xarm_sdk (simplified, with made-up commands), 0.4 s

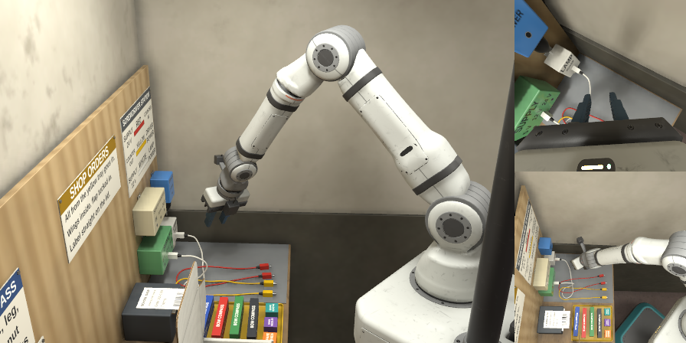R 665 122 124, 48 -1 -88, -21 -97 -10, 34. Camera -363 964 856, 65 -64 -41, -70 -71 -1
arm.set_servo_cartesian([665.0, 122.2, 124.2, -173.6, -28.0, -14.9])
arm.set_gripper_position(262)

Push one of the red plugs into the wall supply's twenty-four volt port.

arm.set_servo_cartesian([645.4, 114.7, 124.6, -178.9, -25.5, -36.0])
